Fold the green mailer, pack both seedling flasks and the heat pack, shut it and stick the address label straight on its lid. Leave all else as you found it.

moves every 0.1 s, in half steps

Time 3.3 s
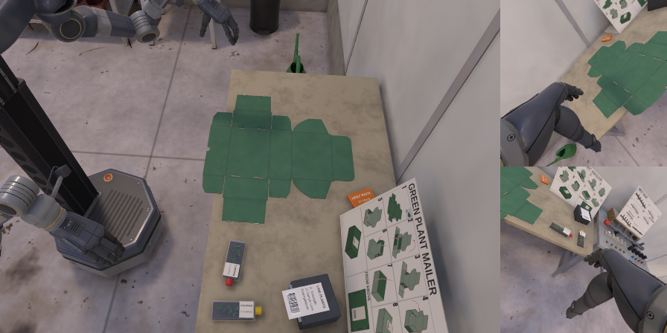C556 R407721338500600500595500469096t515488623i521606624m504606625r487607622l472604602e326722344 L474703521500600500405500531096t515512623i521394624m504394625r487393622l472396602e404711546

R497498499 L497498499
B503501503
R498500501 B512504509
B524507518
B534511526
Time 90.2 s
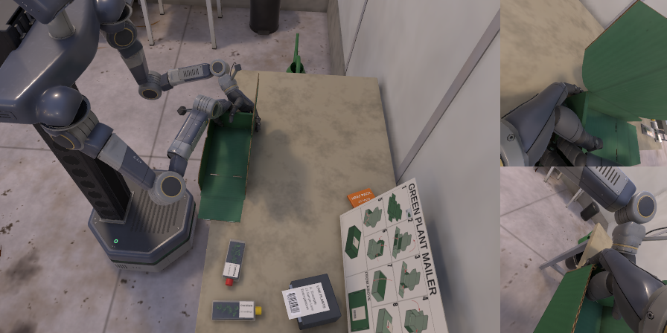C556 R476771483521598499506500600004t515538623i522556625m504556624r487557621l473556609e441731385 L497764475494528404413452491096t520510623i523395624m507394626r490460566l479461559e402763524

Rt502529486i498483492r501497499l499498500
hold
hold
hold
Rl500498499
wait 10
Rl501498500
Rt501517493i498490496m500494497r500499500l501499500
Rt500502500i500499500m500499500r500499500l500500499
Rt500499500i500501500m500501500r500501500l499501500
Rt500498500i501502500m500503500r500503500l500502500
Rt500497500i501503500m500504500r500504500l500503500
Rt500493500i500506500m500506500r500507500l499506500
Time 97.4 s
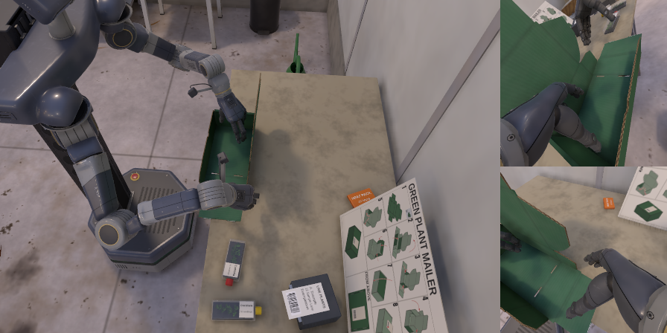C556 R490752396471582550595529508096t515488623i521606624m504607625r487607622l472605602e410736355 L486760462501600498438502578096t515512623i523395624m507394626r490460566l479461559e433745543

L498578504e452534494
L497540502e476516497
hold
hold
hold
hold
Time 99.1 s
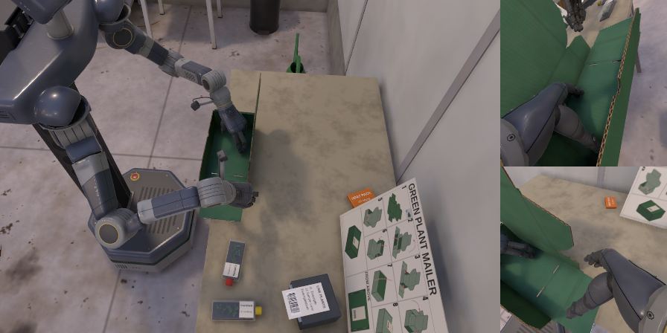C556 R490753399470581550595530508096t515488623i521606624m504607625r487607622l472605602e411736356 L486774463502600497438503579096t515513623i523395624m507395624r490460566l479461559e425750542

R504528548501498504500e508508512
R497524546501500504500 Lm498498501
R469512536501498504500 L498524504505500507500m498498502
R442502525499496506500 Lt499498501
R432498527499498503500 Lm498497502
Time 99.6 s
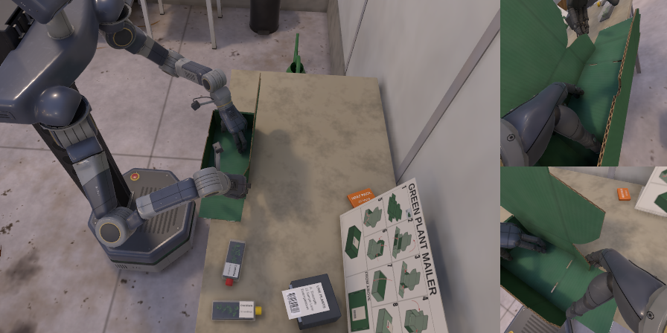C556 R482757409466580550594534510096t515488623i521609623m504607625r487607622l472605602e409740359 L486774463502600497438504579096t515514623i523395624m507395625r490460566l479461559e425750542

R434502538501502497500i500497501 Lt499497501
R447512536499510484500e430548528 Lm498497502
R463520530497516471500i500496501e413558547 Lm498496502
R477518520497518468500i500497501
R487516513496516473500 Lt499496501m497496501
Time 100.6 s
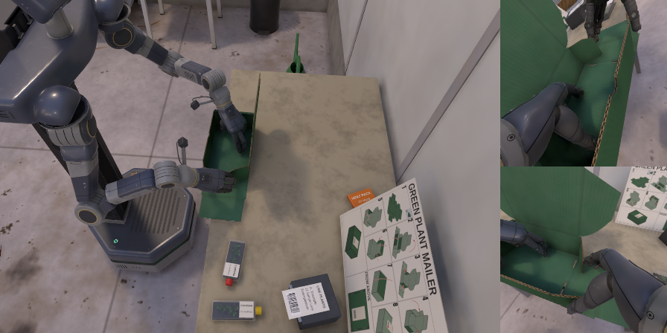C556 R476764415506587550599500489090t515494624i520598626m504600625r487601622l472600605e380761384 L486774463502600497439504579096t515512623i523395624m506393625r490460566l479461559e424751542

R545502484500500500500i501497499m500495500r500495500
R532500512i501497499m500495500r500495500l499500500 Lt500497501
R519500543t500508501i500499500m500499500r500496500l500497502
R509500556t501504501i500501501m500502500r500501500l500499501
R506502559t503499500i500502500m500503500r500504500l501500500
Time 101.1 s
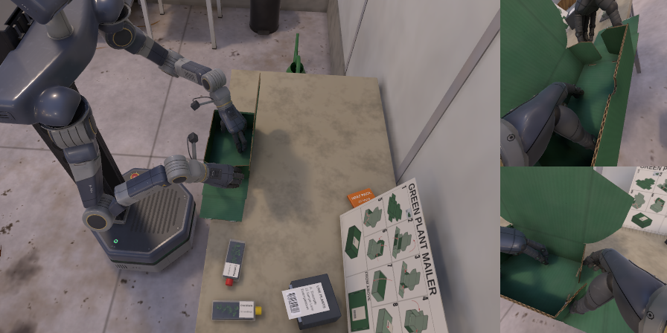C556 R482764422506587549599499489086t512496624i520595626m504598625r487597622l472595607e387759379 L486774463502600497438503579096t515512623i523395624m506394625r490460566l479461559e424751542

R506502554t503495500i501503500m500503500r500505500l500502499
R504502548t504497500i501501500m500501500r500501500l500502499 Lm499496501
R503502544t505497500i501501500m500501500r500501500 Lt501497501
R503502539t505494499i501505500m500505500r500505500l500505497
R502502535t504491498i501508499m500507500r500506500l500508496 Lm499496501
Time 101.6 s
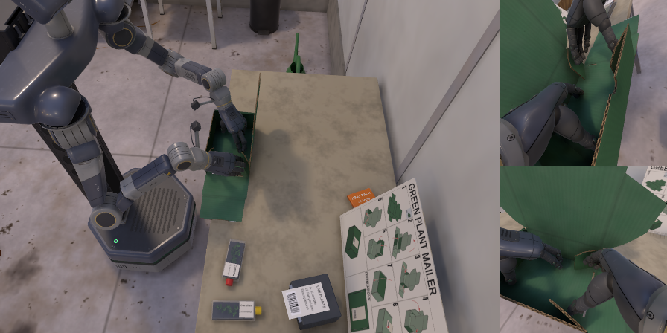C556 R483764433506587549599499489096t514491624i520600626m504603625r487603622l473597606e392759380 L486774463502600497438504579096t515512623i523395624m506393625r490460566l479461559e424751542

R503500532t503492498i501509498r500506500e513496498
R504500531t502494498i501507497r500503500l499507496e517496496 Lt500497501
R505502528i501506498
R502502521i501502499l499502499
R500500507t503495498i500501500
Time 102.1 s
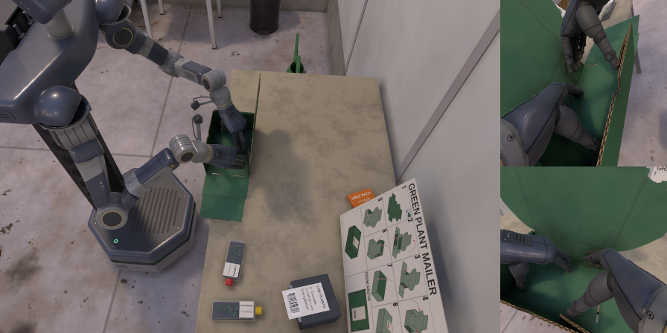C556 R484764439506587550599499489096t514489623i521606624m504606625r487607622l472604602e396758380 L486774463502600497438504579096t515512623i523395624m506394625r490460566l479461559e424751542

R496502473i500499500
R493502437t503494498m501502500
R490500415e458502492
R491500412i500501500m500501500e462498487 Lm499497500
R493490408t499498499m500499500e474492476
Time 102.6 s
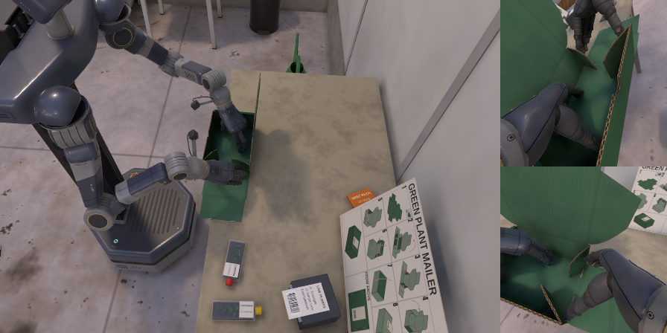C556 R481763421506586550599499489096t517484622i521606624m504607626r487607622l472605602e388759379 L486774463502600497438504579096t515512623i523395624m506393625r490460566l479461559e424751542

R493476408t498501500e485486467 Lt499498500
R495478436t498504501e492486471
R499490474
Rt499503501
Lt500497501
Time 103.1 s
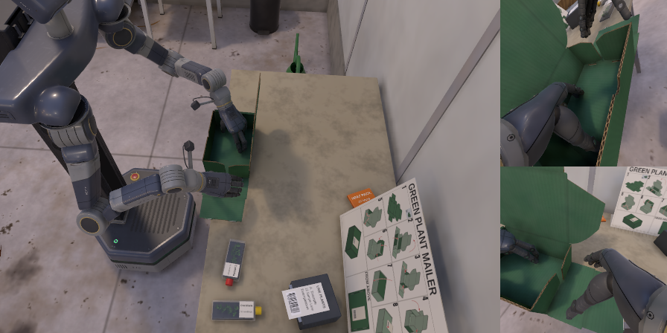C556 R480760410506586550599499489096t515487623i521606624m504606625r487607622l472605602e385756374 L486774463502600497438503579096t515513622i523395624m506393625r490460566l479461559e424750542

Lm499497501
hold
R503502501
R504504499
R504504499
hold
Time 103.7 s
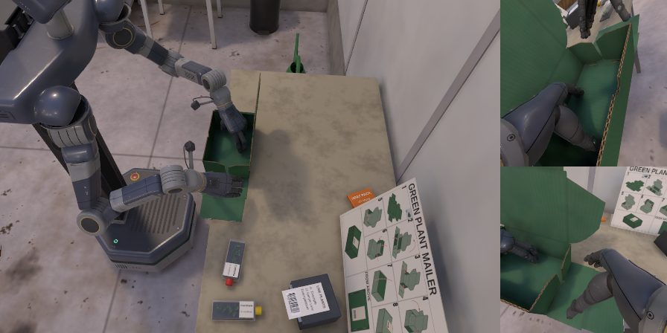C556 R481760410506587550599499489096t515488623i521606624m504606625r487607622l472605602e386756374 L486774463502600497438503579096t515513623i523395624m506393625r490460566l479461559e424750542

hold
hold
Lt499496500
hold
Lt500495501m499498502
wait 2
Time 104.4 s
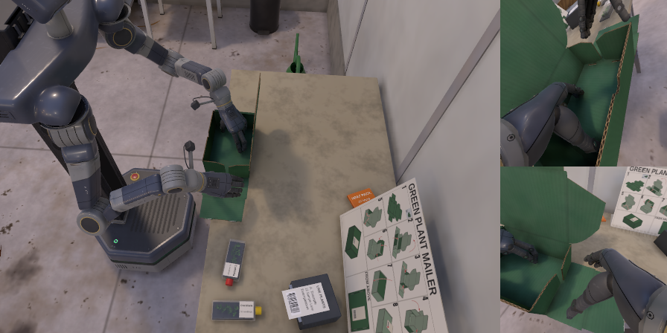C556 R481760410506587550599499489096t515488623i521606624m504606625r487607622l472605602e386756374 L486774463502600497438504579096t515513622i523395624m506393625r490460566l479461559e424750542

Lt499495501
hold
hold
Lt499495501
hold
hold
Lm498499500
Lm498500500
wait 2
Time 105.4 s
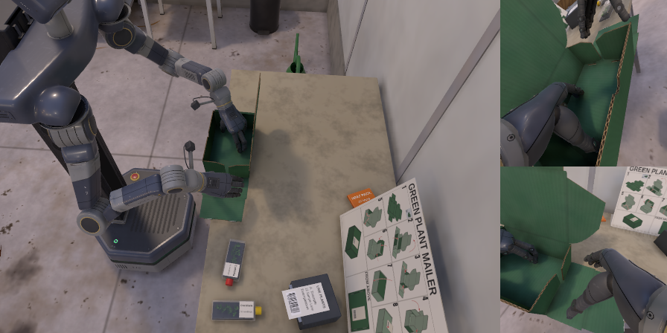C556 R481760410506587550599499489096t515488623i521606624m504606625r487607622l472605602e386756374 L486774463501600497438503579096t515512622i523395624m506393625r490460566l479461559e425750542

hold
hold
Lm499501502
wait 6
Lm499502502
hold
hold
hold
R497502495492478498500t500512502i500492501m500492500r500491500l500494504
R492502491485454496500t500515502i500488501m500488500r500488500l500491505
R489500488482446495500i500487500m500489500r500489500
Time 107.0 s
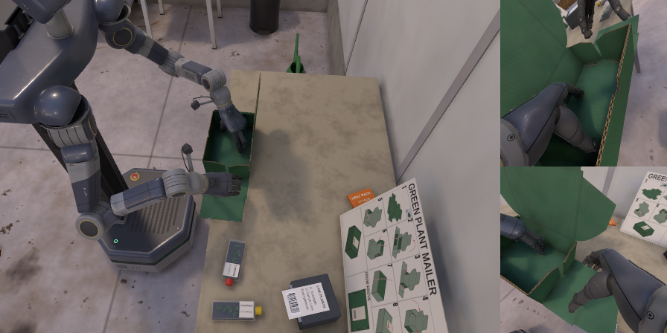C556 R479760409498590543599497511082t515499624i521595625m504597625r487597622l472598606e387754369 L486774463502600497438503579096t515512622i523395624m506393625r490460566l479461559e425750542

R488500486482446495500i500495500m500495500r500496500l501492503 Lm499503502
R489500488482446495500t500503500i500496500m500495500r500496500l501496502
R489502488482448495500t500496499i500498500m499500500r500496500l500497501
R488502489482448495500t500499500i500493500m500497500r500496500
R488500489485448496500t500498499i500497500m500497500l500497501e528464466
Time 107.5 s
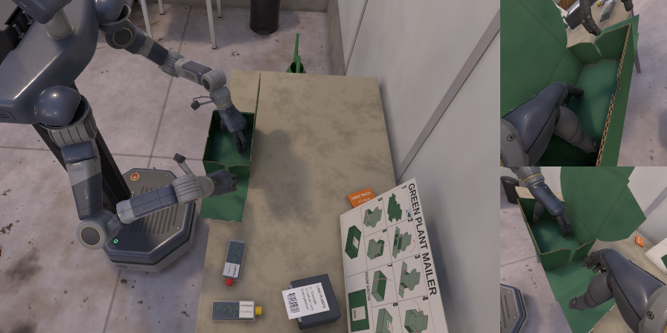C556 R474760405485596523581499558072t515502626i521587625m504591625r487590622l472592608e394745358 L486774463502600497438503579096t515513622i523395624m506393625r490460566l479461559e424750542

R487500487487448492500t500504499i500499500m500495500r500497500e522468473
R486502480492452488500t500502500i500497500m500498500
R486504469509462477500t501517500i500490500m500494499
R484504455526472468500t500501499i500501500m500499500
R484506448534476465500 Lm499503502
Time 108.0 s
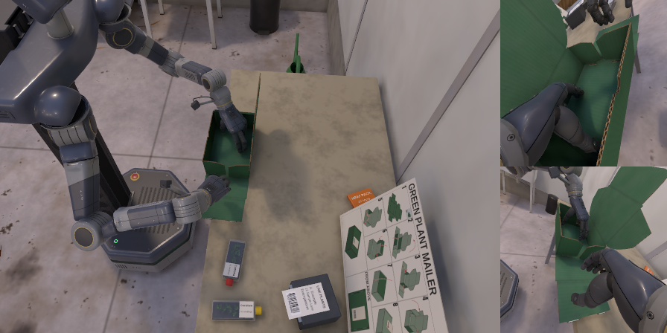C556 R471761398495597523555484582056t515513625i521581625m504585625r487588622l473590609e391744357 L486774463502600497438503579096t515512622i523395624m506393625r490460566l479461559e424750542

R486506447536476464500t500494499
R484506448535476462500t500498500
R486510451536478464500
R489528459539486469500
R493548468545494477500
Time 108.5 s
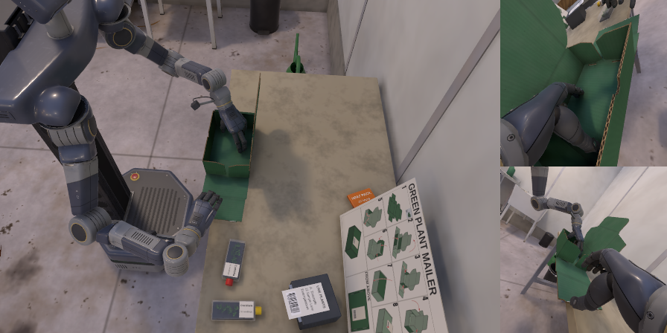C556 R467764385521578560525437573066t515506624i521587625m504587625r487588622l473590609e386750363 L486774463502600497438503579096t515512622i523395624m506393625r490460566l479461559e424750542

R496562476550500481500
R497564485548502482500e522508514
R501542512529502490500e512508514
R505518535e496514519
R507504549e488516525
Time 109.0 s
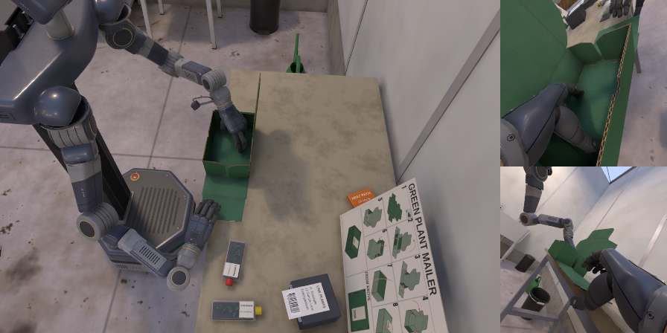C556 R467774388529555578518417552066t515506624i521587625m504587625r487588622l473590609e388753369 L486774463502600497438503579096t515512622i523395624m506394625r490460566l479461559e424751542

R507498546
R505470528
R503440512
R503422512497496502500
R506416523492492503500e499492484 Lm500503502
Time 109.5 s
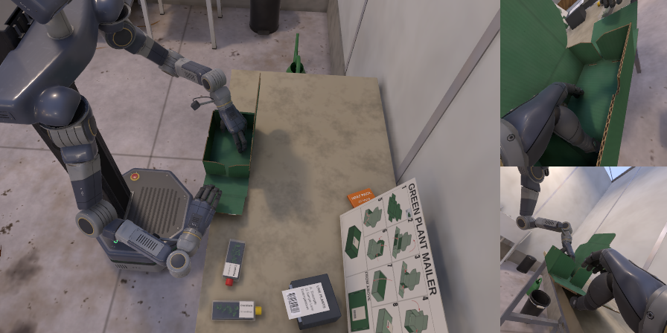C556 R468761394526558577518418555066t515506624i521587625m504587625r487588622l473590609e386756372 L486774463502600497438503579096t515512622i523395624m506394625r490460566l479461559e425750542

R509416538486490505500e505486475
R512420550480490506500e516480470
R517428561477488506500
R521438570477488506500t500502500
R524450578477488506500 Lm499503502
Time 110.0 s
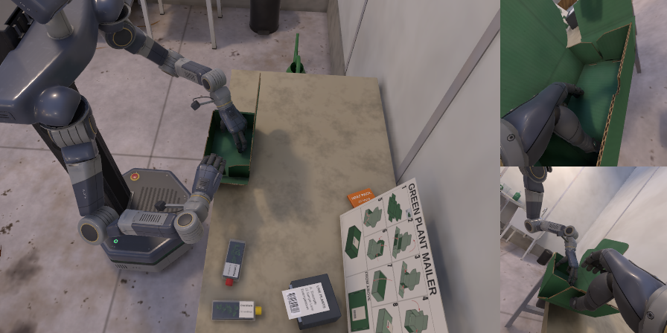C556 R472742409515574566515432572067t515505624i521587625m504587625r487588622l473590609e392750364 L486774463502600497438503579096t515512622i523395624m507394625r490460566l479461559e424750542

R523458584478488503500e556466472
R523466586481490504500t499503500e559464477
R520476576482492502500e558466485
R513502513484492501500e531474486
R507528442486494500500e502482482
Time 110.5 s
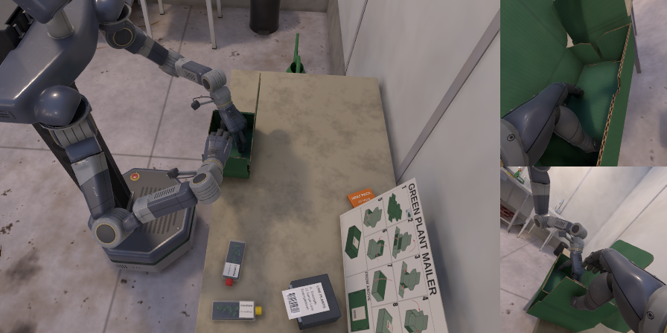C556 R476737422507585552510447585065t515507624i521587625m504587625r487588622l473590609e407740358 L486774463502600497438503579096t515512622i523395624m507393625r490460566l479461559e425750542

R504548410488496501500e484490484
R502554411491498501500e484494487
R502542411493498500500e485490486
R501522405494500502500t500500499e491482480
R499508396494500502500t500499500e495472475
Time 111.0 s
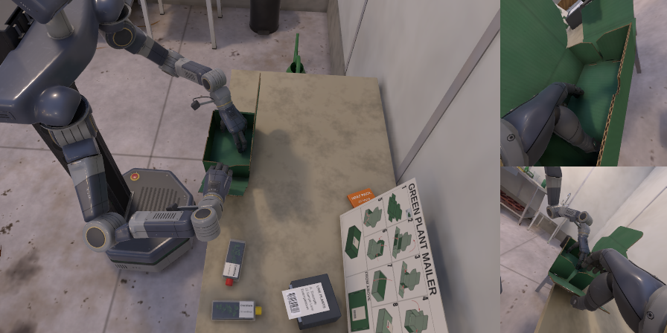C556 R476747396505588546509453588065t515508624i521587625m504587625r487588622l473590609e403737353 L486774463502600497438503579096t515512622i523395624m506394625r490460566l479461559e424750542

R496506394494500502500e496470473
R493518398493500500500e497472478
R493538408493500500500e497480485
R497572442e499500498
R501594487e500520514
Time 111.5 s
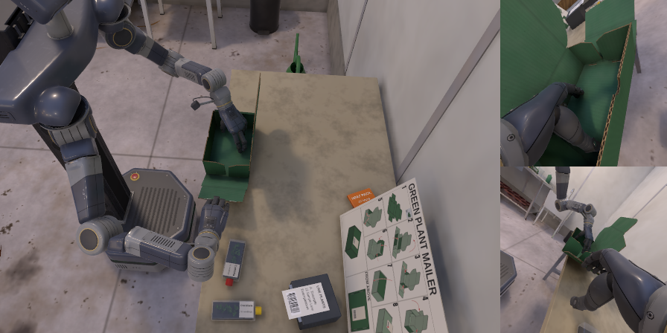C556 R474759374505590543509457590066t515506624i521587625m504587625r487588622l473590609e402732349 L486774463502600497438503579096t515512622i523395624m506394625r490460566l479461559e424750542

R506574544e497534524
R511532587500500500500e495536528
R511486601504500499500e497530524
R510456600509500499500e502520521
R508446594512500499500e507516517 Lm499502501
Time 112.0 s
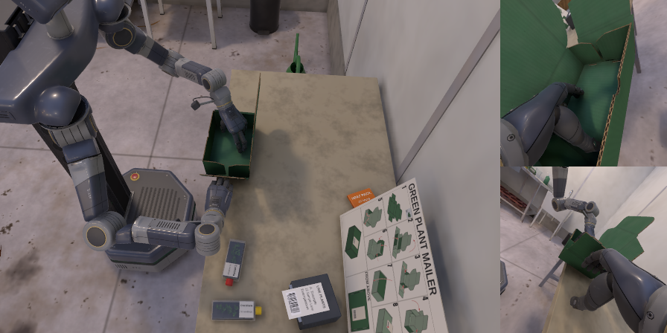C556 R476760396505588547508453588066t515506624i521587625m504587626r487588622l473590609e401740355 L486774463502600497438504579096t515512622i523395624m506394625r490460566l479461559e425750542

R509450588510500500500e510512515
R509458584e513508513
R508466579504500499500i500499500r500498500l500498500e513506513
R506478573509500499500t501506500i500496500m500499500
R507490568513500498500t501514499i500493500m500497499r500498500 Lm499502502
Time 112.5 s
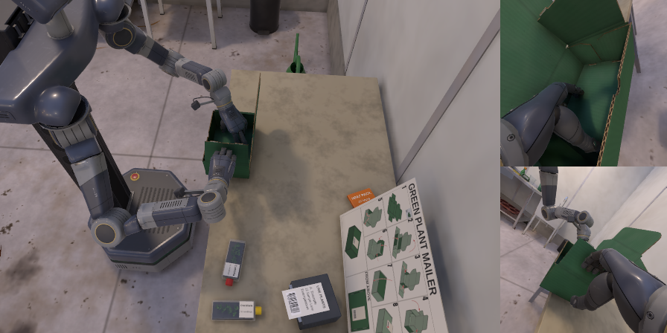C556 R478750418506585553508447584059t515510624i521583625m504584625r487586622l473588609e405742359 L486774463502600497438503579096t515512622i523395624m506394625r490460566l479461559e425750542

R507508560522500497500t501521498i500489500m500494499 Lt500495501
R506522552527500496500t500494500i500508500m500504500r500502500l500499501
R506532544500500500500i500514500m500507501
R505534540466500504500t499491501i500510501m500500501r500496500l499498500e520482486
R503534529446500506500t500496500i500504500m500501501r500499500l500501500
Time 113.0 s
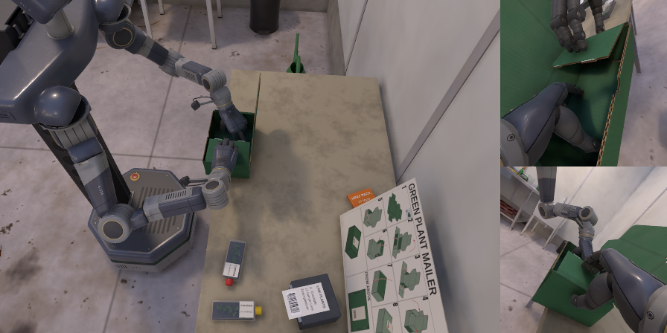C556 R480756430505587548508451587061t515510625i521587626m504584625r487585622l472586610e407746364 L486774463502600497438503579096t515512622i523395624m506393625r490460566l479461559e425750542

R504530519445502504500i500499500
R504518509465502502500t500498500i500499500
R501506502487500502500i500498500m500501500
Rl500501500 Lm499503502
hold
Rm500499500
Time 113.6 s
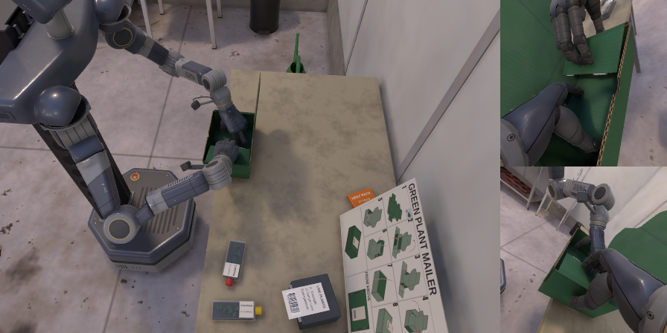C556 R480760431503596528510471595064t515508625i521586625m504587626r487586622l473588609e413740360 L486774463502600497438503579096t515512622i523395624m506393625r490460566l479461559e425750542

Rl499502499
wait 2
Rm500498500
Rm500498499
Lm499503502
Lm499503502
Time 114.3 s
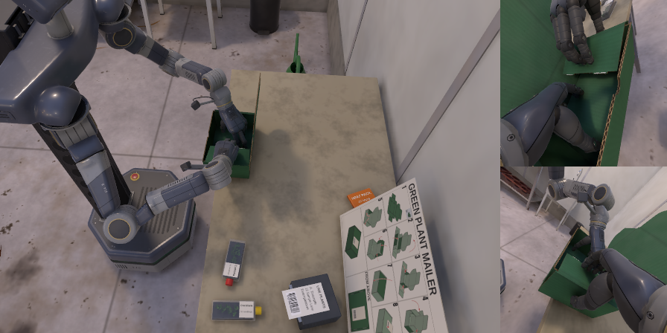C556 R480760431503596528510471595063t515508625i521586625m504586625r487586622l473587610e413740360 L486774463502600497438503579096t515512622i523395624m506393625r490460566l479461559e425750542

Lm499503503
hold
Rm500499501
hold
hold
hold
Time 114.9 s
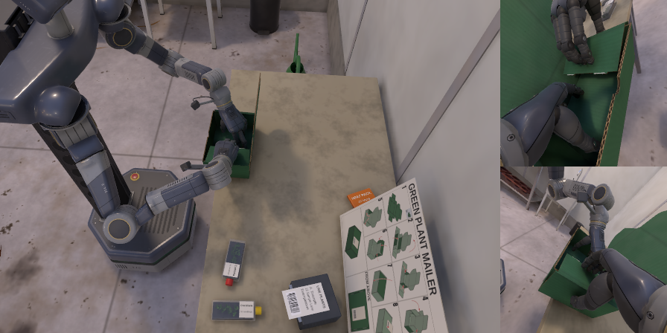C556 R480759431504596528510471595063t515508625i521586625m504586625r487586622l473587610e413740360 L486774463502600497438504579096t515512622i523395624m506394626r490460566l479461559e424750542

Lm498503501
hold
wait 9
Lm499503501
hold
hold
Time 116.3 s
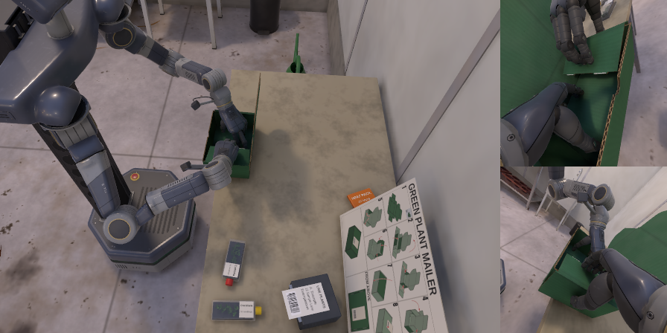C556 R480760431503596528510471595063t515508625i521586625m504586625r487586622l473587610e413740360 L486774463501600497439503579096t515512622i523395624m506393625r490460566l479461559e425750542

hold
R501516502484500501500t500508500i500495500r500495500l500495499 Lm499504502
R502528503468500503500t500510500l500492499
R501528502472500502500t500504500i500501500r500495500
R500522500484500501500t500504500i500498500m500498500r500496500l499499500
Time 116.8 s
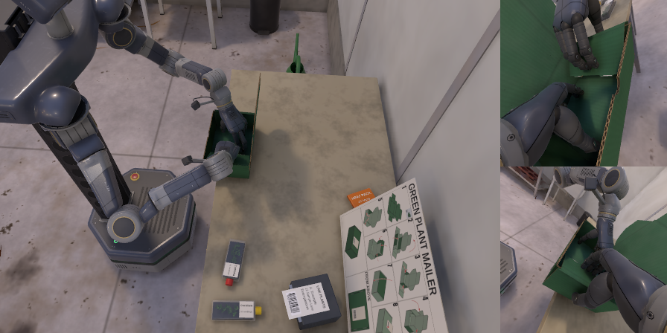C556 R480764430502599513510487599055t515514625i521583625m504585626r487581622l473579609e417737360 L486774463501600497439503579096t515512622i523395624m506393625r490460566l479461559e425750542

R499518498491500501500t500505500i500496500e507490495
R501516497491500501500i500494500m500497500r500499500e507490495 Lm499504503
R501516494494500502500t500506499i500495500m500497500r500498500l500498500
R499516496494500502500t500506499i500495500m500496500l500496500
R501516494i500495500m500496499l500496500
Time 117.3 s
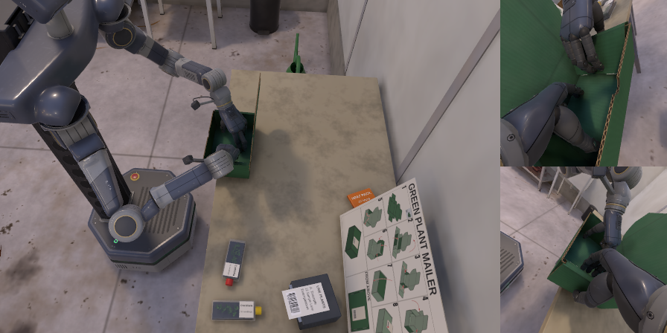C556 R480768429501600506510494599045t515520624i521578625m504581626r487578622l472578609e418735359 L486774463502600497439503579096t515512622i523395624m506394625r490460566l479461559e425750542

R501514494496500501500t500504499i500495499m500496499r500499500l500497500
R501514494496500501500t500505499i500495499m500497499r500499500l500497500
R501512494496500501500t500505500i500496500m500497500r500498500
R501508494496500501500t500504500i500496500l500498500
R501504494t500505499i500495500m500497500l500498500
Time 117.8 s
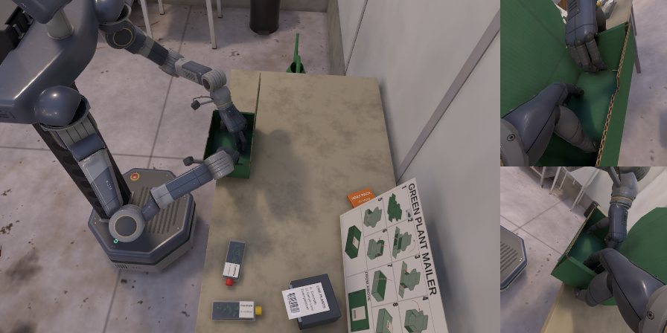C556 R480770428501600502510498599033t515526624i521573625m504576625r487576622l472574609e418735359 L486774463502600497439503579096t515512622i523395624m506394626r490460566l479461559e425750542

R501504494497500499500t501506499i500494500m500497500r500498499l500497500
R501502494497500499500t501507499i500494499m500496500
R501500494t500507499i500493499m500496500r500498500l500497500
R501502494498500501500t500507498i500492498m500496499l500497500
R500502493t500508498i499490498m500495499l500497500
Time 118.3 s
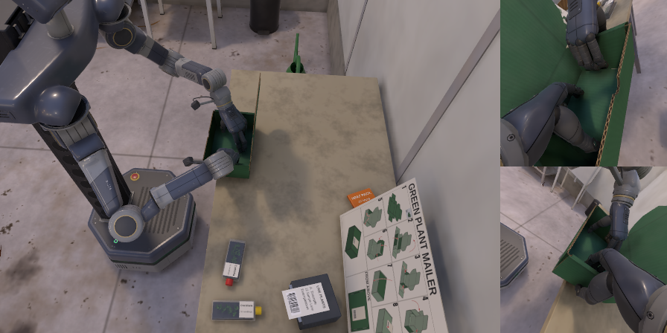C556 R480771427501600500510500600025t516532623i521571625m504572625r488573621l473570609e418735359 L486774463502600497439503579096t515512622i523395624m506393626r490460566l479461559e425750542

R500502493t501509498i499488498r500498500
R500502493t501509498 Lm499504501
Rt501510497i500487497m500494499r500498500
Rt501511496i500486496m500493498r500497500
Rt501512496i500485496 Lt499495501
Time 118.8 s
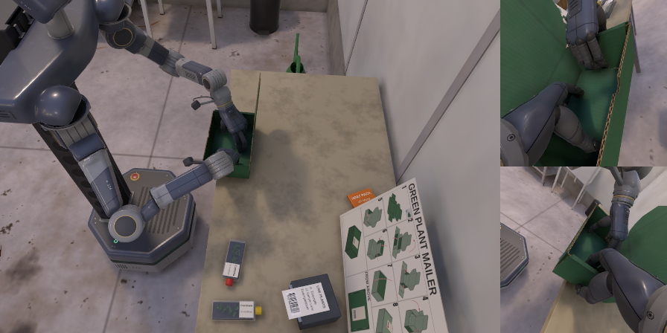C556 R479771426501600501510499600024t515533623i521571625m504572625r487571622l473568609e417735359 L486774463501600497439503579096t516512622i523395624m507393625r490460566l479461559e425750542

Rt501513496r500497499
Rt501514495i499485496m501493498r500496499
Rt501515495i499484496
Rt502516494m500492498
Rt502517494i500482496m500491498l500498500 Lm498505502
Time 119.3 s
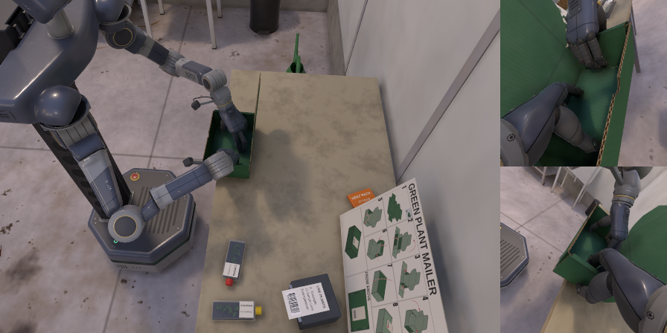C556 R479771426501600500510500600020t515535622i521569625m504570625r487569621l473568609e417735359 L486774463501600497439503579096t515512622i523395624m507393625r490460566l479461559e425750542

Rt502518493i500482495
Rt502519493m500492498r500497500l500498500
Rt502520492i499483495m500493498l500498500 Lm499505503
Rt502521492i499483495m500493498r500497500l500498500
Rt502521491i499483495m501493498r500497499l500498500
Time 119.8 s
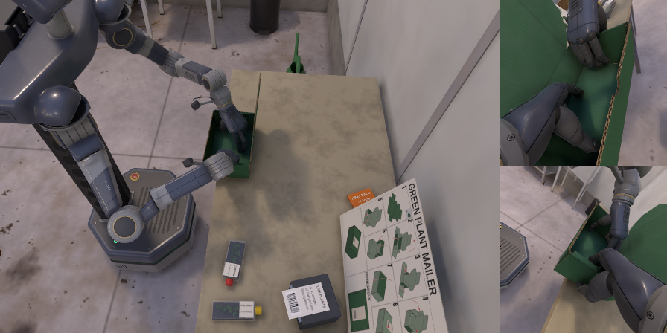C556 R479771425501600500510500599007t516539622i521560624m504563623r487565621l473564609e417735358 L486774463502600497439503579096t515512622i523395624m506394625r490460566l479461559e425750542

Rt503522490i499483494m501493498r500497499l500498500
Rt503522489m500495499r500497500l500497500
Rt503523489i500486495
Rt503524488i500485494r500498500l500498500
Rt503525488i499484494m500494498r500497499l500498500 Lm499504502
hold
Ri499484494
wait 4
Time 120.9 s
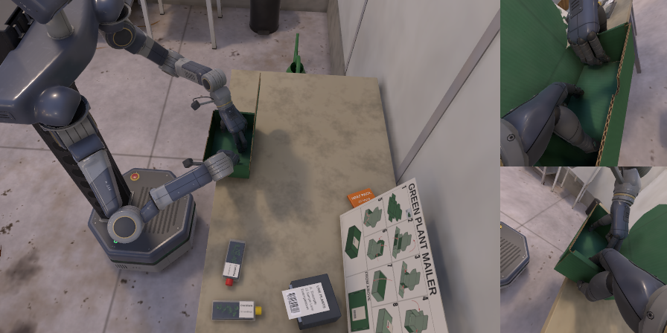C556 R479771425500600500510500600004t515540622i521559624m504560623r487560620l473560610e417735358 L486774463502600497438504579096t515512622i523395624m506394625r490460566l479461559e424750542

R501506504
R501514504t502520491i499487495m500496498r501499500
R501520504t501516494i499490497m500497499r500500501 Lm499503501
R501526504t501513495i500492497m500498499
Rt502513495m501499500l500498499
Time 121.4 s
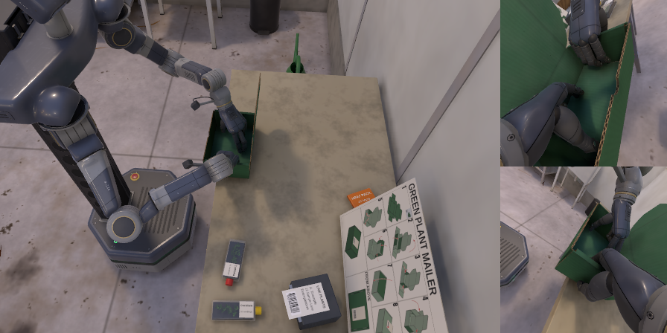C556 R479773425501600500510500599004t515539622i521558624m504559623r487561621l473560610e417736359 L486774463502600497438503579096t515512622i523395624m506393625r490460566l479461559e425750542

R502518503t502512496i500494498r500499500
Rt502511497m500500501
Rt501510497i500495499l500500501 Lm500504502
Rr500499500
Rt501510497i500495499
Rt501509497l500500499
hold
Lm499504502
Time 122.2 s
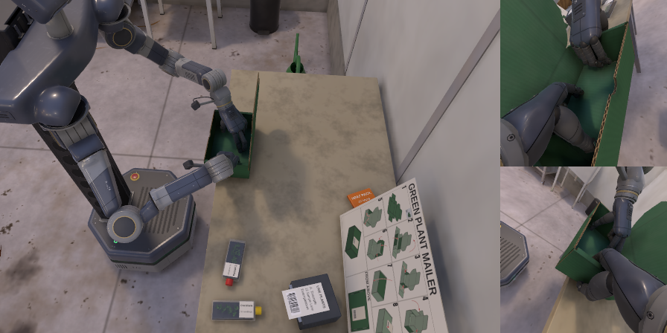C556 R479773425501600500510500599005t515539623i521558625m504560624r487560621l473560609e416736359 L486774463501600497438503579096t515512622i523395624m506393625r490460566l479461559e425750542

Ri499496499 Lm499504503
Lt500495501
hold
Rm500499499
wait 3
Lt501496501
hold
Lm500505501
hold
hold
